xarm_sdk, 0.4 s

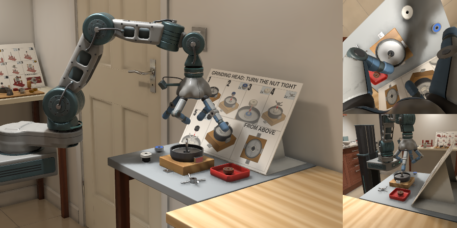R 501 -372 123, 0 -1 -100, 97 23 0, 40, tips 0 -30 128, 124 0 138, 0 30 127, -124 0 138. Base. Camera -410 -1645 523, 53 82 -22, 84 -54 0
arm.set_servo_cartesian([501.2, -371.7, 123.3, 179.9, 0.6, 103.4])
arm.set_gripper_position(213)
arm.move_thumb(0.0, -29.6, 127.6)
arm.move_index(123.7, 0.0, 138.1)
arm.move_middle(0.0, 29.5, 127.0)
arm.move_ring(-123.8, 0.0, 138.3)
base.move(0.0, 0.0, 0.0)

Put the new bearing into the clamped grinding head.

arm.set_servo_cartesian([499.4, -360.7, 124.6, 180.2, 0.2, 105.9])
arm.move_thumb(0.0, -28.7, 126.7)
arm.move_index(123.1, 0.0, 138.5)
arm.move_middle(0.0, 29.6, 126.9)
arm.move_ring(-124.0, 0.0, 138.1)
base.move(0.2, 0.0, 0.0)
